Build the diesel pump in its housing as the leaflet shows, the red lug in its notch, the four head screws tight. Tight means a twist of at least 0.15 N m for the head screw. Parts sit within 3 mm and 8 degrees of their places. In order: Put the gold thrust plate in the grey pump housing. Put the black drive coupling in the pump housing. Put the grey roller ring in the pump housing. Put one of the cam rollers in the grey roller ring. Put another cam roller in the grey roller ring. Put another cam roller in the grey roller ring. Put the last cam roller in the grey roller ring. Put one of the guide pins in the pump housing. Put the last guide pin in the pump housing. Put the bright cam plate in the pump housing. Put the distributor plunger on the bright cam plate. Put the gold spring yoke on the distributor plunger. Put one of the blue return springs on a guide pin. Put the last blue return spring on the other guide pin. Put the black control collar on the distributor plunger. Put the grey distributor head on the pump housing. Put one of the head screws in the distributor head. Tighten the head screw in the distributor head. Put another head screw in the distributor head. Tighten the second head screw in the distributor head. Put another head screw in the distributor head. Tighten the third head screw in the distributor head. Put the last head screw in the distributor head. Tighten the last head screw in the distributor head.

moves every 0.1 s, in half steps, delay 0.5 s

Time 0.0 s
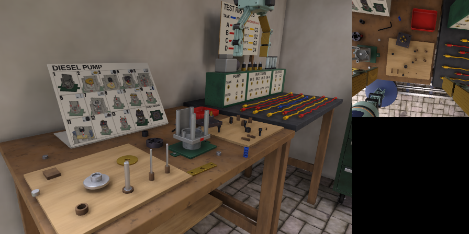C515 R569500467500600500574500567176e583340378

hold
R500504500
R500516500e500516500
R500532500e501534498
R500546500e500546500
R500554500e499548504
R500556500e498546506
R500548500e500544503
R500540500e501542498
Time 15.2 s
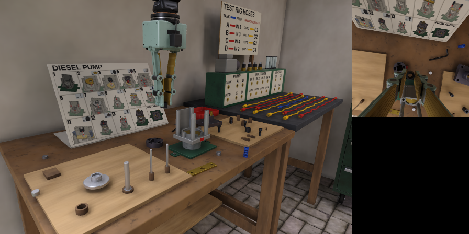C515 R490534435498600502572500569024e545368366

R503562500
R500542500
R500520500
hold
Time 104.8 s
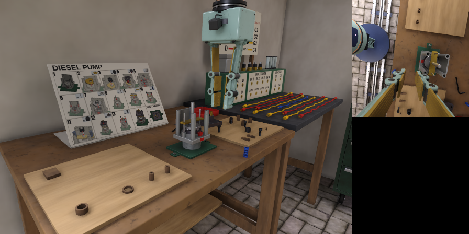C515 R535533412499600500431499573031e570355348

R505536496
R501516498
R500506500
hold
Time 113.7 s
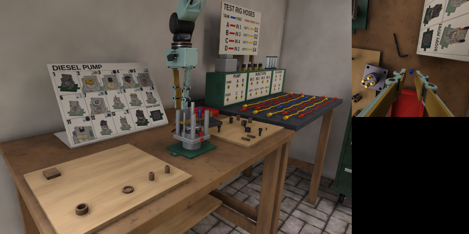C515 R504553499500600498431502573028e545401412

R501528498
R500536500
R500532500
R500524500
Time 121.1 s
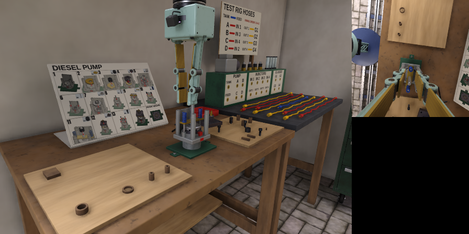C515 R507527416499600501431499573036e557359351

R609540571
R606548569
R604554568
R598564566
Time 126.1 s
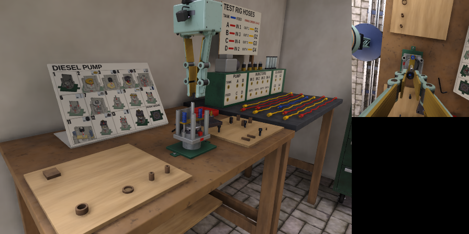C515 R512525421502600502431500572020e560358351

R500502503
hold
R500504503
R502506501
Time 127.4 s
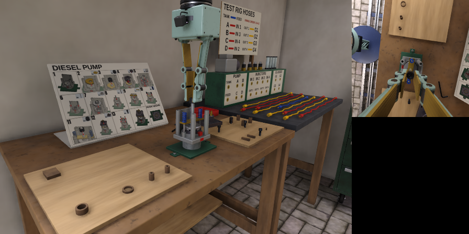C515 R511529421500600500431500572020e559360354

R500538500
R500552500
R500548500
R500538500
R500524500
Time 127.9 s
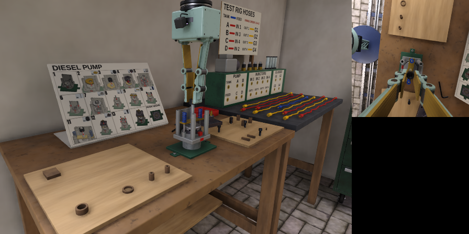C515 R511530421500600500431500572020e559360354

R500510500
hold
hold
hold
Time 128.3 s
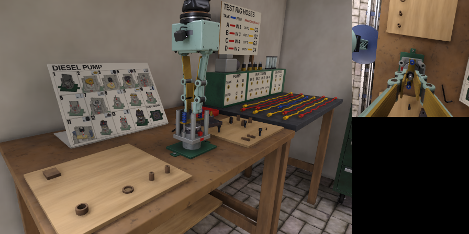C515 R511539421500600500431500572020e554363360

R500500500500500500515
R500500500500500500505
hold
hold
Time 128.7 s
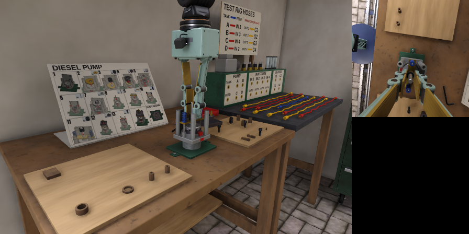C515 R511542421500600500431500572020e553364362

R500490500
R500474500
R500450500
R500426500
R509428519498502499540
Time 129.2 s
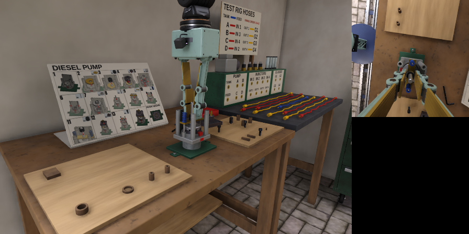C515 R511542421500600500431500572026e553364362

R521452557498506499540
R531488591498508499540
R539510607498508499540
R543524615500508500540
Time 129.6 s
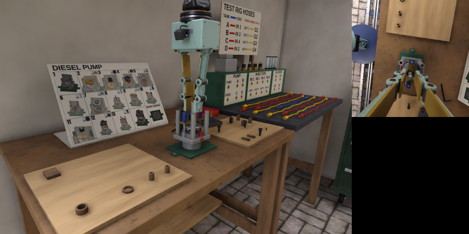C515 R511537421500600500431499572026e556362358

R545532619501510498532
R545536616504510498500
R540544615504510498500
R541552611506508499500
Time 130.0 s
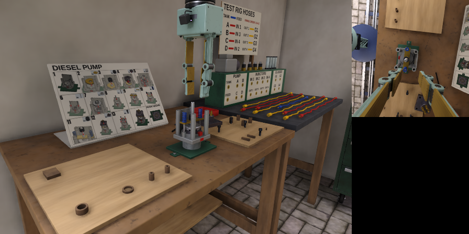C515 R516526434500600500434500575059e561361358

R540562605506508499500
R535566589506506499500
R524568569
R516560543507502497500
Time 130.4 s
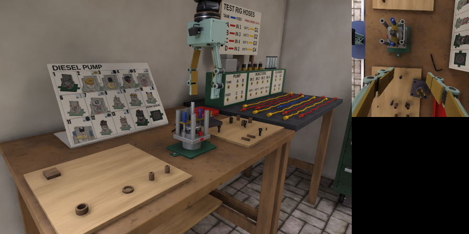C515 R525532458499600498439501579098e561369376

R509548521
R503530507
hold
R500504500
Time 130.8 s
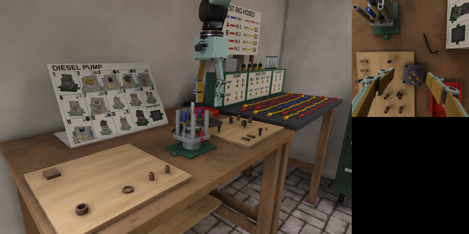C515 R532545478499600497443502582098e562380395

hold
hold
hold
R500518500
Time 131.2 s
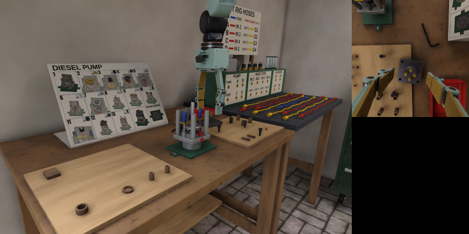C515 R534553483500600499443501582098e561387403

R500536500
R500548500
R501544498
R500532500
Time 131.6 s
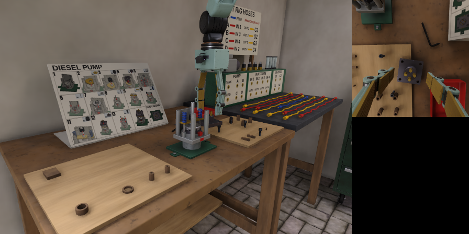C515 R534553482500600500443500582098e561386403

R500522500
R500510500
hold
hold
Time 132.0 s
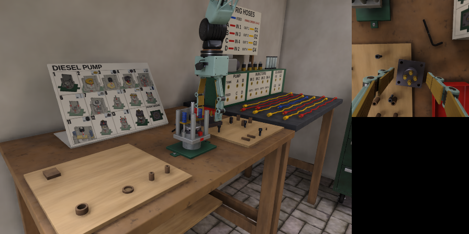C515 R534561482500600500443500582098e560389406

R500498500500500500476
hold
hold
hold
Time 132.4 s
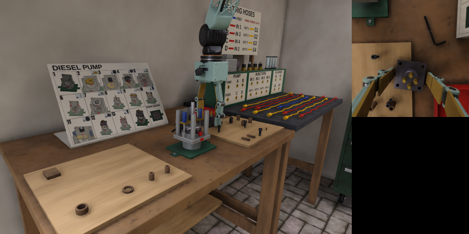C515 R534565482500600500443500582098e559392409

hold
hold
hold
hold
R500482500
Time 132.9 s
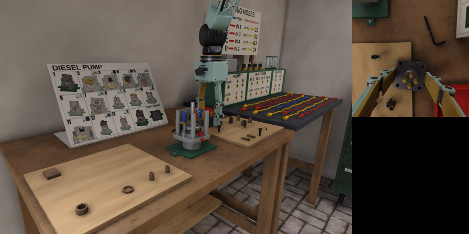C515 R534565482500600500443500582083e559392409

R498458496
R493420483502498501500
R487388466502496501500
R479382440500496500500
R471394420498494499500
R463416404498492499500
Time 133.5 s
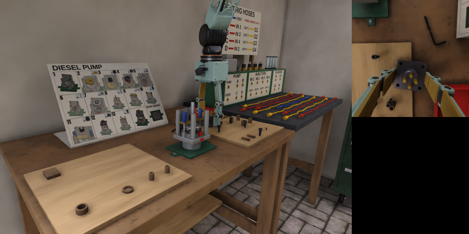C515 R534565482500600500443500582083e559392408

R459428392496492499500
R457440385496490499500
R457450382494490501500
R456458380494490501500
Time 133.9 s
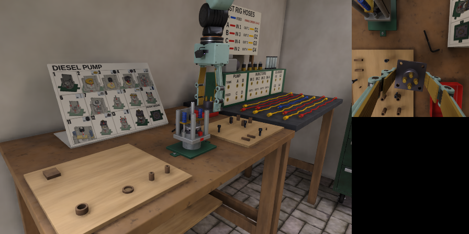C515 R532545475500600501442499581083e562379394

R457468382494490501500
R459478392
R467488409494494501500
R479502440
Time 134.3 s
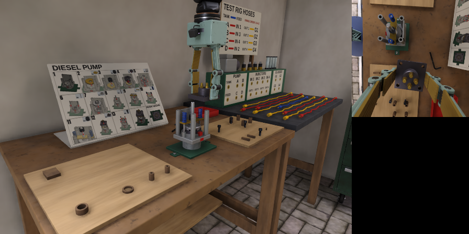C515 R523531453500600502437499577083e561367373

R489510470
R496508492
hold
hold
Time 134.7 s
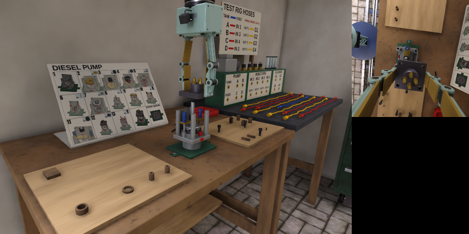C515 R514525429501600502432499573083e561360355

hold
R500494500503500500500
R500496500
R501500498
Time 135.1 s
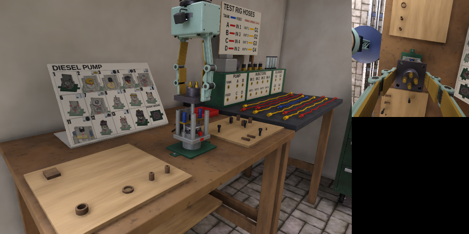C515 R511527420500600500431500572083e560359352

R503502500
R500504500
R500504500
R500504500
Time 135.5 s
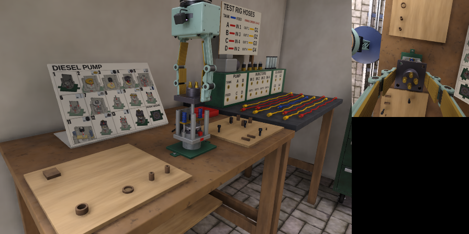C515 R511527421500600500431500572083e560359353

R501502498
R500502500
R500504500
R500504500
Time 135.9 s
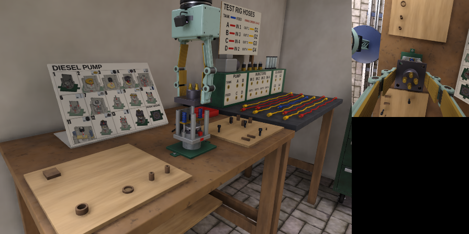C515 R511529421500600500431500572083e559359353

R500504500
R500502500
R500502500
R500502500
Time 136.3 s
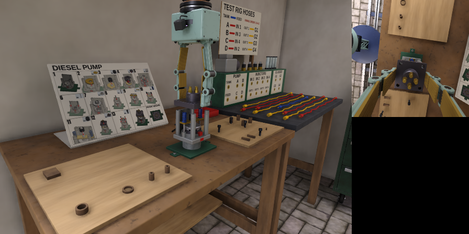C515 R511531421500600500431500572083e558360355

hold
hold
hold
R501494498
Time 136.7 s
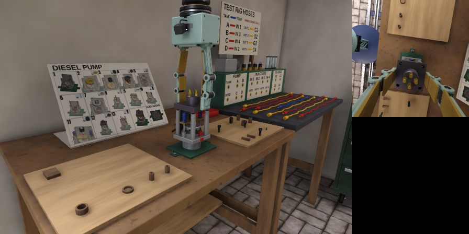C515 R511534421500600500431500572083e557361356

hold
hold
hold
R502500501500500500514
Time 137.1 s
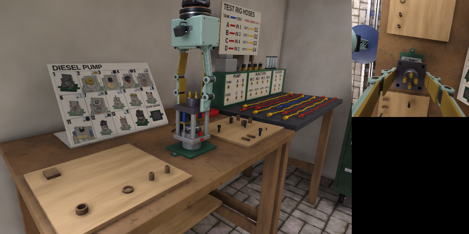C515 R511535421500600500431500572083e556361357

R500500500500500500504
R500490500
R501474498
R503452500
R500428500
R514430515500512500460
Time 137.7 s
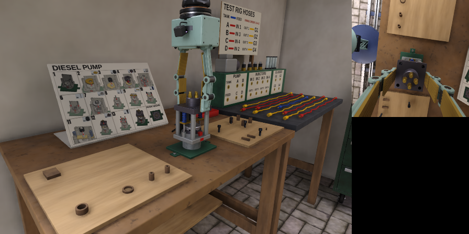C515 R511535421500600500431500572083e556362357

R536458543500532500460
R557498571497548500460
R570528585497558500462
R575550588498560499500
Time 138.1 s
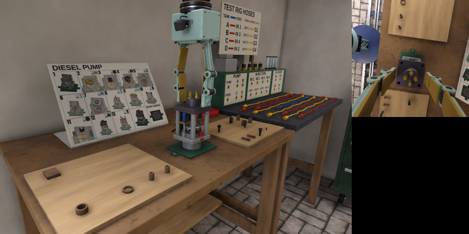C515 R511529421500600501431500572088e559360354

R571562586500560497500
R566572580502556497500
R560584570505548496500
R547588554505532496500
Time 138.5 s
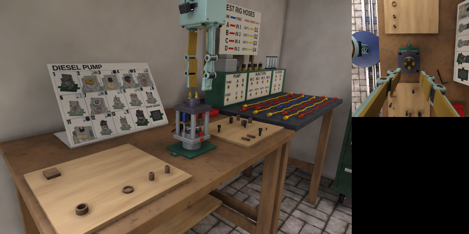C515 R518520429499600500447499585050e565358352

R530586537505514496500
R516572519
R505552506
R502528501504500498500
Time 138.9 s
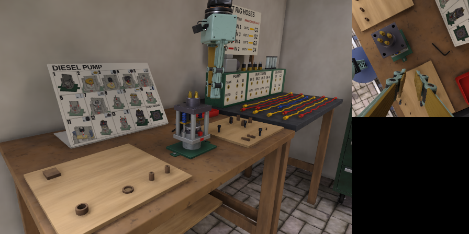C515 R533532447498600498487502599027e567365370

R501512498
hold
hold
hold
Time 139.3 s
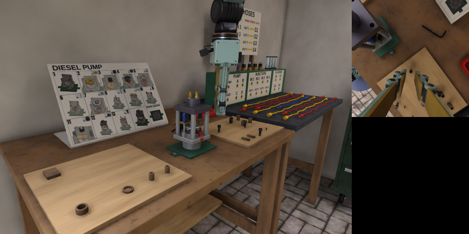C515 R540549455499600498502502600027e566373386

R500514500
R500528500
R500536500
R500532500
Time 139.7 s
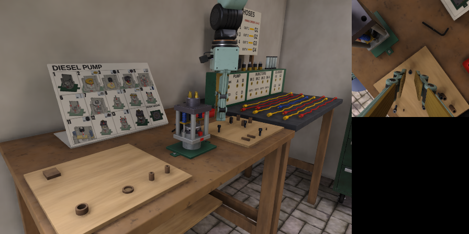C515 R540553455500600500502500600027e565375388

R500526500
R500520500
hold
hold
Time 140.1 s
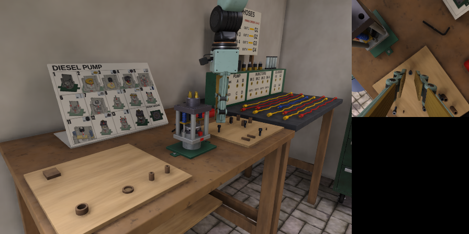C515 R540556455500600500502500600027e564376390

hold
R500500500500500500473
hold
hold
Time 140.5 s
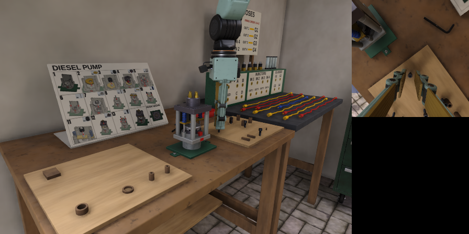C515 R540562455500600500502500600027e562379394

hold
hold
hold
hold
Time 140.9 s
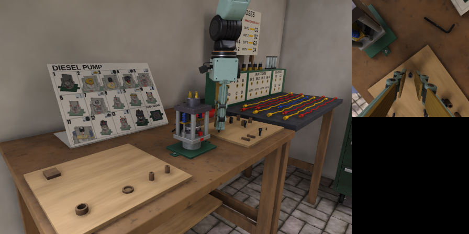C515 R540562455500600500502500600027e562379394

hold
R500486500
R500466497
R494436488
